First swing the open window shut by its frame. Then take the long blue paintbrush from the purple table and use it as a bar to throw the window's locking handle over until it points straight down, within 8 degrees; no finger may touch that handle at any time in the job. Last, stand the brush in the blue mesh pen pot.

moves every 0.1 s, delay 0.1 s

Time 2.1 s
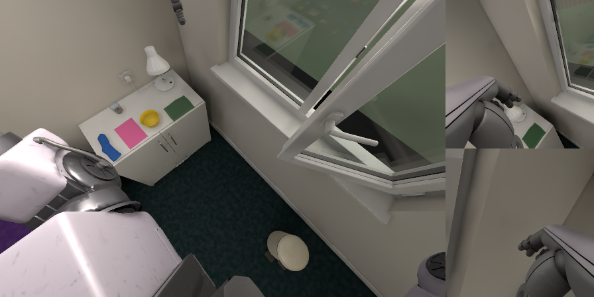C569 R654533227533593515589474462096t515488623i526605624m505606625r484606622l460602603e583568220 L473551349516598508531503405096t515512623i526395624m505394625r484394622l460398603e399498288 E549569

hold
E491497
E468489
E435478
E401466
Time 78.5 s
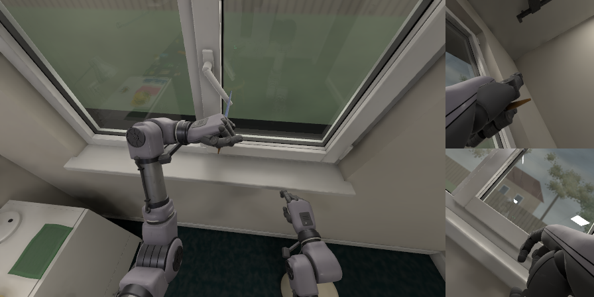C550 R558656310493571570492430571021t515521608i523572610m505543574r489540566l473538559e558657181 L510581313583552479446584497000t554400577i522460552m505457551r488458546l471455552e458626261 E494550

L479511508493476497500
L477510508494476497500
L475509507494478497500t503501501
L473507507494480497500t506502502
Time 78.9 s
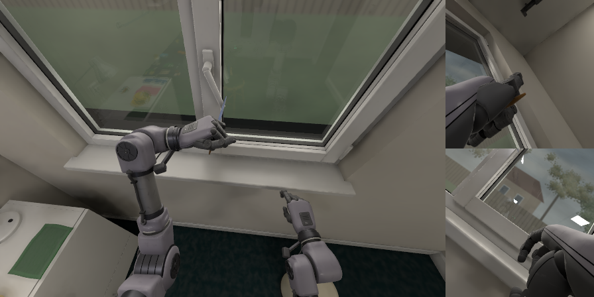C550 R558656310493571570492430571021t515521608i523572610m505543574r489540566l473538559e558657181 L505583316585552497448585492000t554400577i522460552m505457552r488458548l471454554e455631257 E494550

L472505507495482497500t509504502
L471503506496483498500t508504502
L472501506497483498500
L474499506498482498500
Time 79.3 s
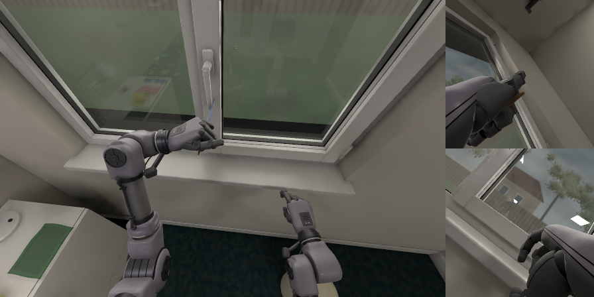C550 R558655310493571570492430571021t515521608i523572610m505543574r489540566l473538559e558657181 L497584317586552502449585489000t561402578i522460552m505457552r488458548l471455555e448633256 E494550

L477499506
hold
hold
hold
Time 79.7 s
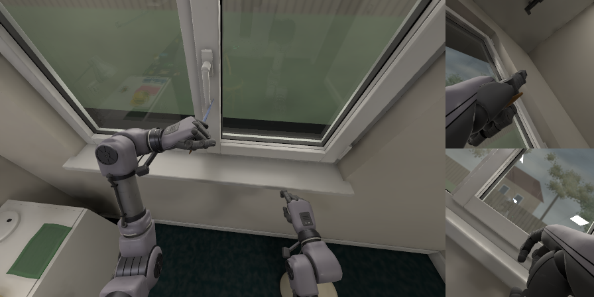C550 R558655310493571570492430571021t515521608i523572610m505543574r489540566l473538559e558657181 L494584317585552499448585490000t563403578i522461551m505457552r488458549l471455557e444632257 E494550

L486501505500482497500
L489501503500486497500
L492501502500489498500
L496501502500491498500
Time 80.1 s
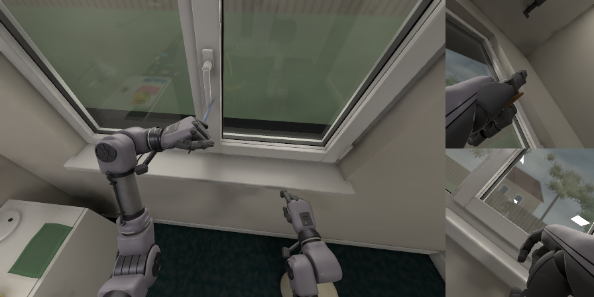C550 R558656310493571570492430571021t515521608i523572610m505543574r489540566l473538559e558657181 L494583316585552495448585492000t563403578i522461552m505457552r488458549l471456557e443631258 E494550

L498501501500494497500
L500500499499498497500
L501500498499500498500
L503501497500502499500
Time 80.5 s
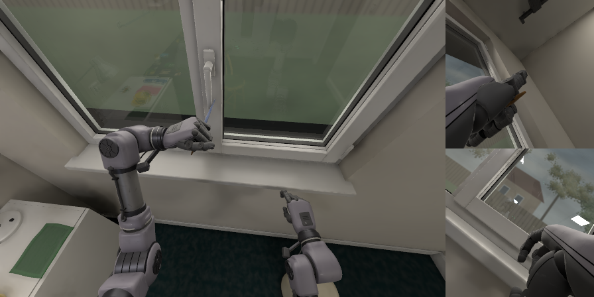C550 R557656310493571570493430571021t515521608i523572610m505543574r489540566l473538559e558657181 L495583315585551490449586497000t563403579i522459552m505456552r488458548l471456553e444630259 E494550

L504500497500504499500
L504499496500506499500
L505500496500508499500
L506500493500509499500
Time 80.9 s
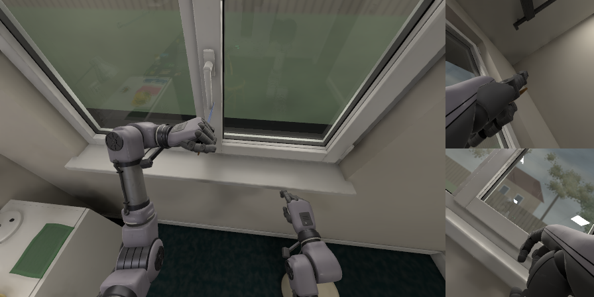C550 R557656310493571570493430571021t515521608i523572610m505543574r489540566l473538559e558657181 L497583313584551481449586503000t564404579i522454555m505456553r488458547l472457549e446628261 E494550

L505499484500508500500t498499500
L503500473500505500500t495498499l500499499
L500501463
L498503457t495498499
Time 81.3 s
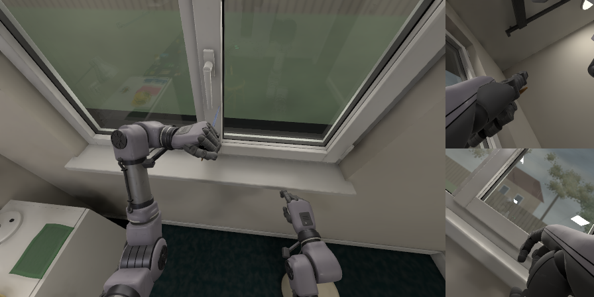C550 R557656310493571570493430571021t515521608i523572610m505543574r489540566l473538559e558657181 L499583306581550471450586509000t562403579i522454556m505456553r488458547l472457548e448628260 E494550

L497513455497495498500t495498499
L496525455494490497500
L495533457492487497500t496499499
L495537464491486498500t498499500
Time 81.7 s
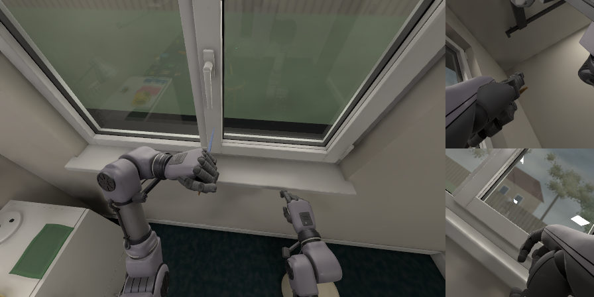C550 R557656310493571570493430571021t515521608i523572610m505543574r489540566l473538559e559657181 L498589288585547476452587502000t556401578i522454556m505456553r488458547l472457548e448643244 E494550

L495540484492484498500
L495544503494483499500
L495546514496483501500
L494549517497483503500
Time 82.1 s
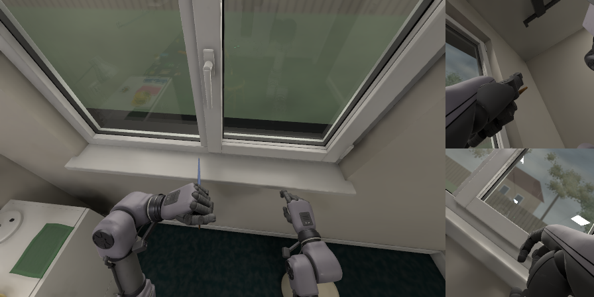C550 R557656310493571570493430571021t515521608i523572610m505543574r489540566l473538559e559657181 L496605280590543491456588481000t554400578i522454556m505456553r488458547l472457548e447656219 E494550

L493548518497483504500
L492550520497482505500
L491549521497482506500
L490547521497483507500
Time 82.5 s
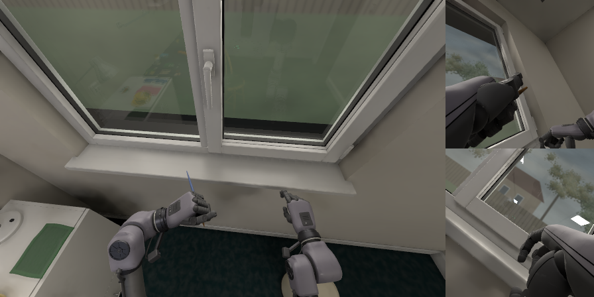C550 R557656310493571570493430571021t515521608i523572610m505543574r489540566l473538559e558657181 L493627289587547512459585466000t554400578i522454556m505456553r488458547l472457548e449659205 E494550

L489546520495484507500
L488546518494484507500
L486548516494483507500
L485547511493484507500
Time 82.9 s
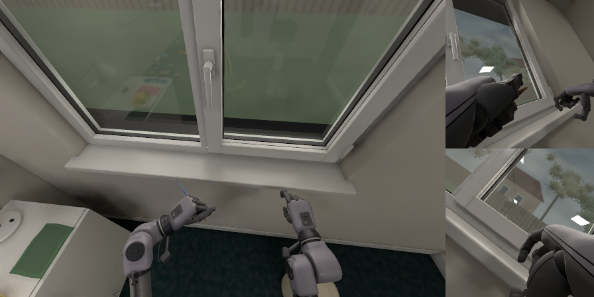C550 R557656310493571570493430571021t515521608i523572610m505543574r489540566l473538559e558657181 L488645297579555527461579453000t554400578i522454556m505456553r488458547l472457548e453660197 E494550

L482545499492485506500
L480543488492486505500
L482537483493488504500
L486527486494491502500
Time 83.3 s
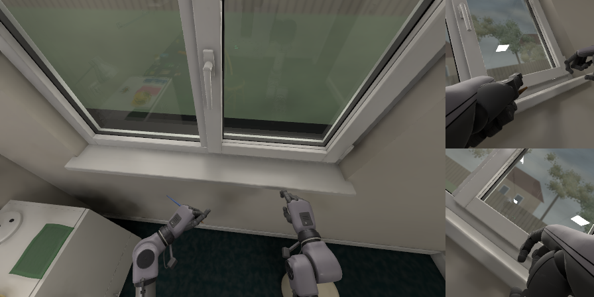C550 R557656310493571570493430571021t515521608i523572610m505543574r489540566l473538559e558657181 L481665300566565537467569436000t554400578i522454556m505456553r488458547l472457548e454660187 E494550

L493513493497495501500
L498504498
hold
hold
